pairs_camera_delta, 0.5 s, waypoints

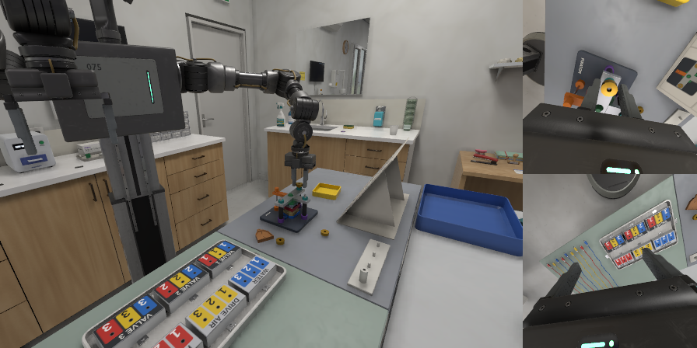R -340 -58 428, 3 94 33, 80 -22 55, 110. L 151 38 931, 3 94 33, 87 13 -47, 34. Camera 465, -3 -94 -33

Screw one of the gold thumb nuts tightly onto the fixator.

R: position x=+0 y=+0 z=+0 | L: position x=+0 y=+0 z=+0 rotation rx=-2.0 ry=-65.2 rz=-23.1
